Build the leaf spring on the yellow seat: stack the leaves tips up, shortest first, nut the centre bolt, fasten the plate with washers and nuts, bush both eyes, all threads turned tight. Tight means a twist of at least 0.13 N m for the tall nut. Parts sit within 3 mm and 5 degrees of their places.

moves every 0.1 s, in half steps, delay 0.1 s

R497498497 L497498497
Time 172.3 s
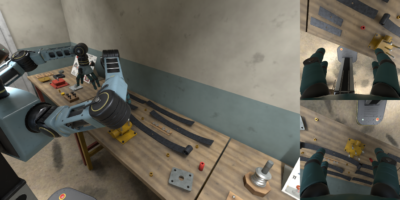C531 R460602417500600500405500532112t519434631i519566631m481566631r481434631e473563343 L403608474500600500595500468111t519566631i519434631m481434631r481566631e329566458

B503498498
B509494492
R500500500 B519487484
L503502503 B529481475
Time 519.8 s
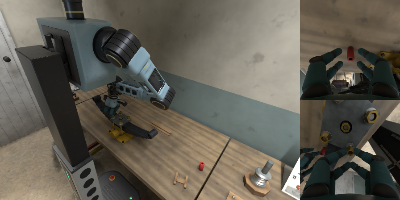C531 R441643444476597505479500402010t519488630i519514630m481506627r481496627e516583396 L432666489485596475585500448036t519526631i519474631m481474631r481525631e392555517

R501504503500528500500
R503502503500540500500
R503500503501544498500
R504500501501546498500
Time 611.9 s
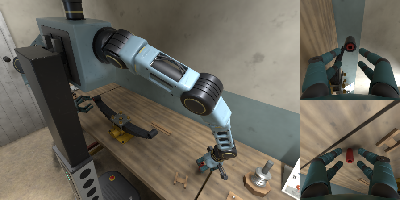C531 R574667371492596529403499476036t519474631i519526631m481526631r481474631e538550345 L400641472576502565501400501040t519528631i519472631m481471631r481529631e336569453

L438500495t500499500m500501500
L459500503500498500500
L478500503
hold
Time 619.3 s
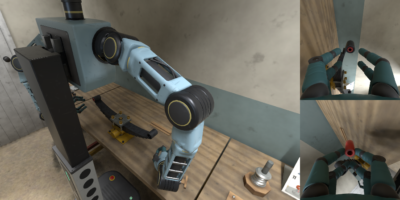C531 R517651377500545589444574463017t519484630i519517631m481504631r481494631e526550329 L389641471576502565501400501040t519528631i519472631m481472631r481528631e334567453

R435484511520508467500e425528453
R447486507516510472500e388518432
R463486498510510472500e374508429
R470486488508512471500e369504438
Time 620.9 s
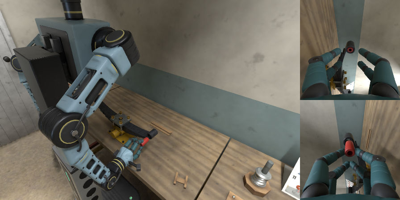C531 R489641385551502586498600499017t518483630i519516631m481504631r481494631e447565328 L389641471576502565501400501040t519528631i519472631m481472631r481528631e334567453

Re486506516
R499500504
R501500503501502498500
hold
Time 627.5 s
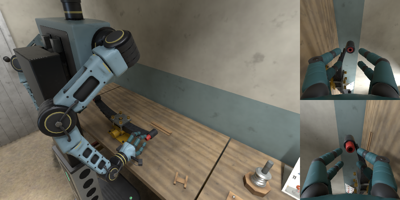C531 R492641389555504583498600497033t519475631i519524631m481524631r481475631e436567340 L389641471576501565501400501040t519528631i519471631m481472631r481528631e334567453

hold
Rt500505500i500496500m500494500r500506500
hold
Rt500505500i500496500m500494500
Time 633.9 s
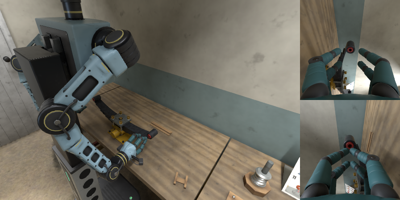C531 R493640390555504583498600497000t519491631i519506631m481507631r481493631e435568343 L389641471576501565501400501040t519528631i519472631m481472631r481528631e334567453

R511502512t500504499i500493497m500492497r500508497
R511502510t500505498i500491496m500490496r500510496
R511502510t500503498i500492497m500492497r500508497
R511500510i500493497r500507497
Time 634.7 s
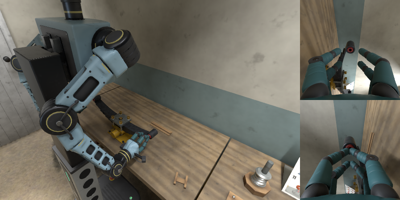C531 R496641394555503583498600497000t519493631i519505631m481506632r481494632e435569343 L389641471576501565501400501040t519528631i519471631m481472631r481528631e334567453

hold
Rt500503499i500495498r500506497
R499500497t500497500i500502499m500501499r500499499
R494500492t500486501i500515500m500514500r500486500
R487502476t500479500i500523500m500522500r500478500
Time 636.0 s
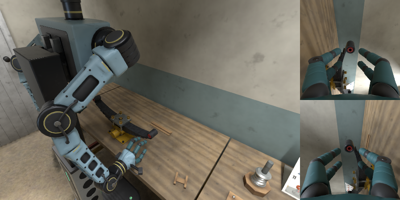C531 R493641380555504583498600497041t519471631i519529631m481529631r481471631e437567339 L389641471576501565501400501040t519528631i519471631m481472631r481528631e334567453

hold
hold
hold
hold
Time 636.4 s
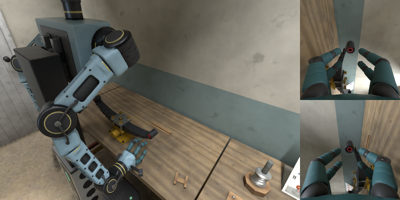C531 R494640378555504583498600497040t519472631i519528631m481528631r481472631e437567339 L389641471576501565501400501040t519528631i519472631m481472631r481528631e334567453

hold
hold
hold
hold
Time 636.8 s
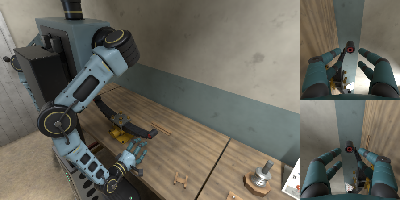C531 R494640378555504583498600497040t519472631i519528631m481528631r481472631e437567339 L389641471576501565501400501040t519528631i519471631m481472631r481528631e334567453

hold
hold
hold
hold
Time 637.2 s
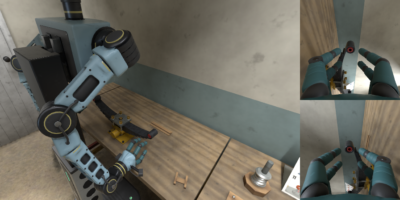C531 R494640378555504583498600497040t519472631i519528631m481528631r481472631e437567339 L389641471576501565501400501040t519528631i519472631m481472631r481528631e334567453

done
